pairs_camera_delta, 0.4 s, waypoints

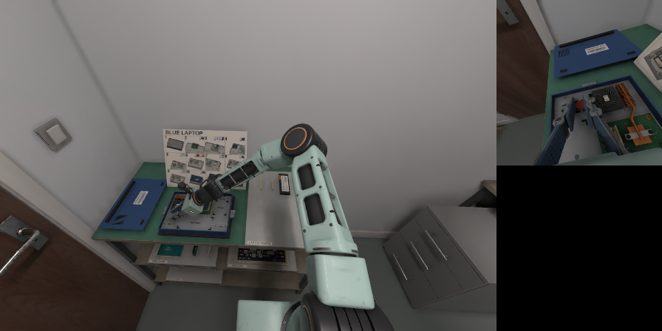R -326 212 803, -74 46 49, 5 -69 72, 19. Base. Head 2 43. Camera 753, 0 -73 -68

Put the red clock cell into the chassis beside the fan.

position x=+0 y=+4 z=+4 rotation rx=+0.0 ry=+0.1 rz=+0.0 grip=-8 | base forward=+0 left=+0 turn_left=+0.0 | head pan=+0.1 tilt=+0.0
